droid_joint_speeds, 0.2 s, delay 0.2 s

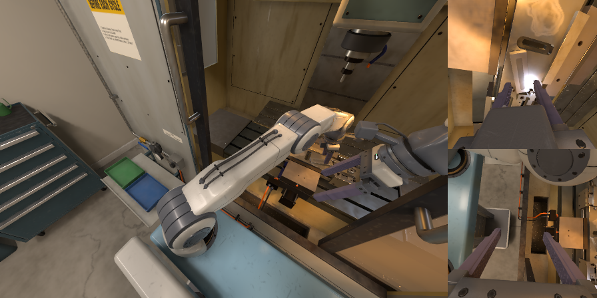R joints -8 -8 126 27 64 87, 533 -49 267, -3 41 -91, 100 -2 -4, 80. L joints -22 67 44 7 51 129, 896 -89 49, 24 -20 -95, 92 37 16, 41. Torso joints 840. Camera 226 46 603, 56 40 -72, 57 -82 0

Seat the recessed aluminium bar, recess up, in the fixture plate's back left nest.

[0.00, 0.00, 0.00, 0.00, 0.00, 0.00, 0.00, 0.01, 0.14, -0.08, 0.01, -0.05, -0.02, 0.49, 0.000]
